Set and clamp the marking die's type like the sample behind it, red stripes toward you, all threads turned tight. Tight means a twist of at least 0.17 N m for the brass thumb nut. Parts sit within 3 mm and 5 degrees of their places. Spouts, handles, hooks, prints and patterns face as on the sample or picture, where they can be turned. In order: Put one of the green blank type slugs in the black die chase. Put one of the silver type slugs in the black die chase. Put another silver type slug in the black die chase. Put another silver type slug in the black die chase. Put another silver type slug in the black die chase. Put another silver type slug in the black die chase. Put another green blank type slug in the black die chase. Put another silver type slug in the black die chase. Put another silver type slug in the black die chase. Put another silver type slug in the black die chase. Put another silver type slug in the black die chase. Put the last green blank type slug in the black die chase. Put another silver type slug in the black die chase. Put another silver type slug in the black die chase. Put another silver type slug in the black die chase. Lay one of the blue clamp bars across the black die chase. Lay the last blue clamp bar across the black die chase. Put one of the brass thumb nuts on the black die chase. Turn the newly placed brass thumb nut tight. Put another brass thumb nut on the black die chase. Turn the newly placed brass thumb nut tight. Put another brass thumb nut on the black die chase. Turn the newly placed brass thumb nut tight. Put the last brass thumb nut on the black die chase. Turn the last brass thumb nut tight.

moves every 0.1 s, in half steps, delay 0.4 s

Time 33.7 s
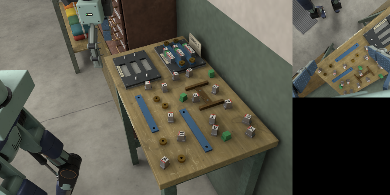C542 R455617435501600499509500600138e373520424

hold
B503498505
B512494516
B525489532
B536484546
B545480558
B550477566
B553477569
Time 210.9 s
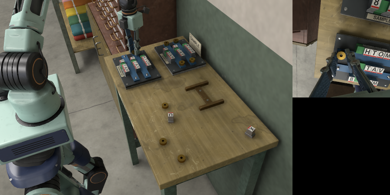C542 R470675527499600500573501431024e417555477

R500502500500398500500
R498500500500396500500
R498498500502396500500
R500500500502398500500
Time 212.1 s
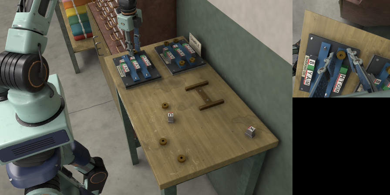C542 R470675527500600500552500586034e429551471

R500500500502396501500
R500500500500396500500
R500500500500398500500
R498500500500398500500
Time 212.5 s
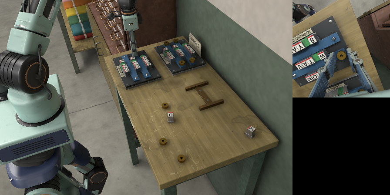C542 R470675527500600500476500597034e436551467

R500500498500396502500
R500500500500398502500
R500500500502396501500
R498500500502396500500
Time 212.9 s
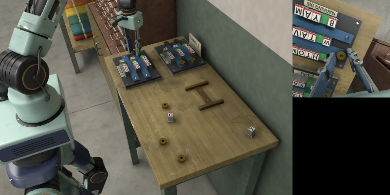C542 R470675527500600500409500542034e444551463

R500500500502396500500
R500500500500398502500
R500500500500398500500
R500500500502396500500
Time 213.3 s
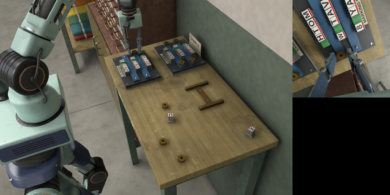C542 R470675527500600500406500465034e451553459

R498500499502396501500
R500500500500398502500
R500500502500396500500
R500500500502398500500
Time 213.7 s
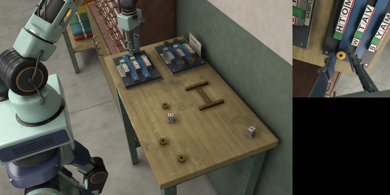C542 R470675527500600500449500414034e456555457

R500500498502398500500
R500500498502396500500
R500500502500406502500
R500500500500420502500e526524487
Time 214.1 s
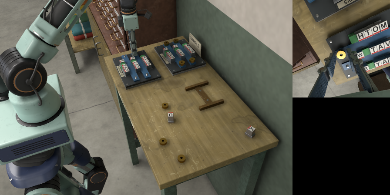C542 R470675527500600500526500403034e462559453

R500500500502440500500
R500500500502458500500
R499500502500478500500
hold
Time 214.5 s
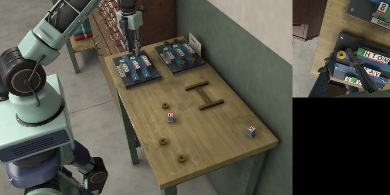C542 R470675527500600500585500448034e467563450

hold
hold
R500502498500510500480
R500502500500524500500
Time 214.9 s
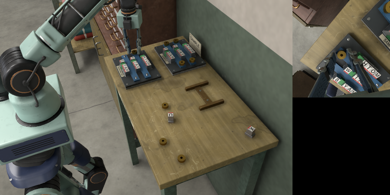C542 R470675527500600500598500480034e470565449

R500502500500556500500
R498500500498586500500
R498500500498600500500
R498500500498604500500
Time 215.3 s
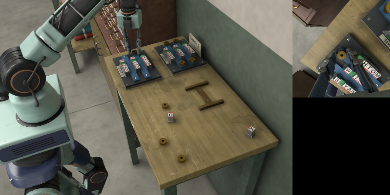C542 R470675527500600500597500474027e470565449

R498500500498604500500
R498500500498604499500
R498500500498606499500
R498500500498602500500
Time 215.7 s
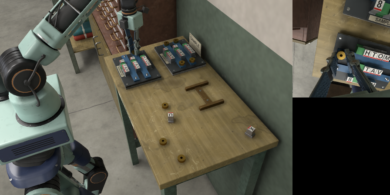C542 R470675527500600500569500428023e466562451

R498502500498602500500
R498502500498604500500e475490514
R498502500496604501500
R498502500496604501500
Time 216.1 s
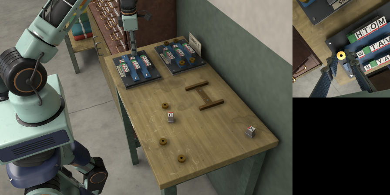C542 R470675527500600501497501400023e460557454

R498502499498604500500
R498502499498604500500
R500502498498604500500
R500502498498604500500
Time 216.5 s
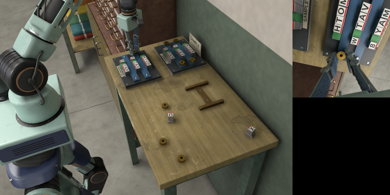C542 R470675527500600501427501432023e454554457

R500502498498604500500
R500502498498602500500
R500502498498604500500
R500502498498604500500
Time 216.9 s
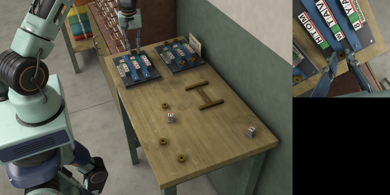C542 R470675527500600501400500503023e447552461

R500502500498604500500
R500502500498602500500
R500502500498602500500
R500502500498604500500
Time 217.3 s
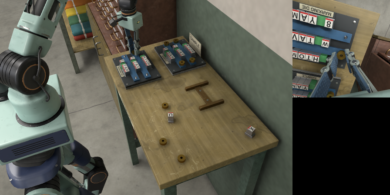C542 R470675527501600501440500580023e439551465

R500502500498604500500
R500502500498604500500
R500502500498604500500
R502500500498604500500
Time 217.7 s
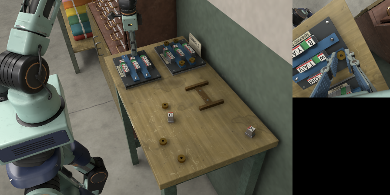C542 R470675527500600501514499599023e432551469

R502500500498604500500
R502500500498604500500
R502500500498604500500
R502500500498602500500
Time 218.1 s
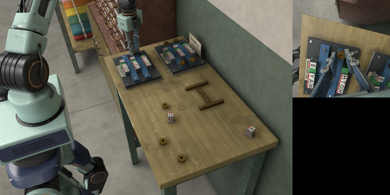C542 R470675527500600501574499568023e427552471

R502500500498594500500
R502500500498580500500
R502500500498560500500
R504500499498542499500e477514514
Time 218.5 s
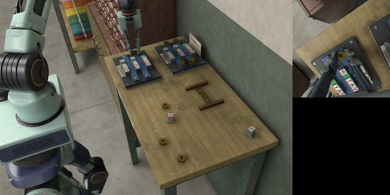C542 R470675527500600501600500495023e421554475

R504500499500522498500
hold
hold
R504500499500490498512
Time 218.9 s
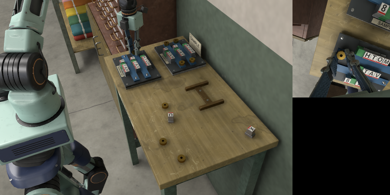C542 R470675527500600500579501439023e416556478

R504500499500476500500
R500500500500442500500
R498500500500412500500
R498500500500398500500
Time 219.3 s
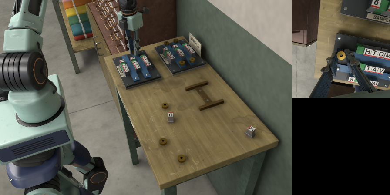C542 R470675527500600500573500432023e414557479

R500500500500394500500
R500500500502396500500
R500500500502398501500
R498500500500396502500
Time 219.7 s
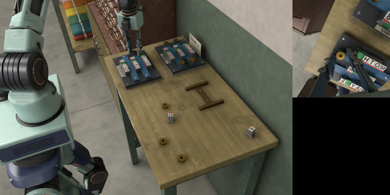C542 R470675527500600500594500465035e417556477

R500500502500396500500
R500500500502396500500
R500500498500396500500
R500500498500398500500
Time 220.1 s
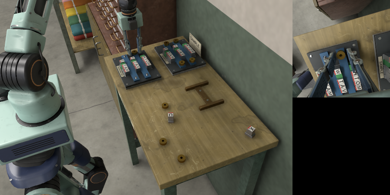C542 R470676527500600500586500551035e426553473

R499500502500396502500
R500500500500396502500
R500500500500398502500
R498500500502396500500
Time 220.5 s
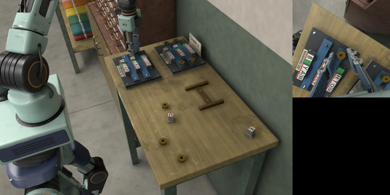C542 R470675527501600500534500594035e430551470

R500500500502398500500
R500498500500396502500
R500500500500396502500
R500500500500396500500
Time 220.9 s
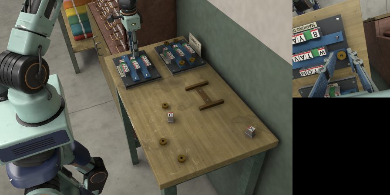C542 R470675527500600500457500590035e437551467

R500500498500398500500
R498500500502396501500
R500500500502396501500
R500500500500396500500
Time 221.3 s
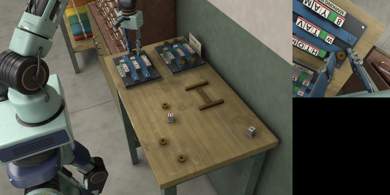C542 R470675527500600500406500533035e444552463

R500500500500398500500
R500502500502396500500
R500500500502396501500e523508486
R498500500500396502500
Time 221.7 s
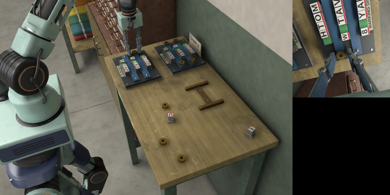C542 R470675527500600500415500448035e452554459

R500500500500396500500
R502500500502396500500
R500500500502396500500
R498500500502396500500
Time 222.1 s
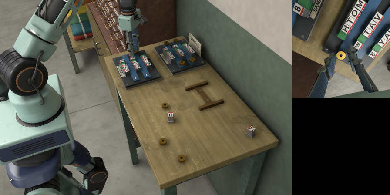C542 R470675527500600500476500403035e457556456

R498500500500400502500
R500500498500408502500
R502500500502420500500
R500500500502438500500
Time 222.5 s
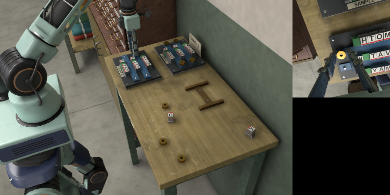C542 R470675527500600500545500411035e462559453

R499500502500458500500
R500500500500478500500
hold
R500500500500500500500
